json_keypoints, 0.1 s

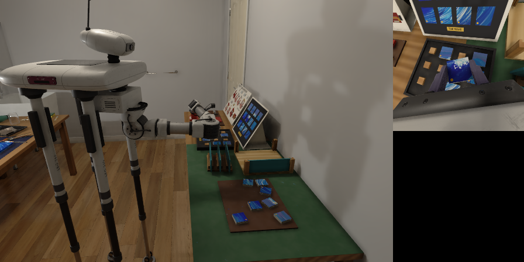R 558 504 139, 54 44 -72, 63 -78 -1, 49. Base. Camera 781 -1004 725, -21 90 -38, 97 22 -2
{"arm": {"points": [493.6, 450.9, 224.7, 536.5, 531.0, 139.0, 580.0, 477.3, 138.4]}, "base": [0.0, 0.0, 0.000]}

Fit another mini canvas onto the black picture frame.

{"arm": {"points": [471.8, 514.9, 195.9, 533.2, 580.5, 111.0, 560.0, 527.8, 110.3]}, "base": [0.1, 0.0, 0.000]}
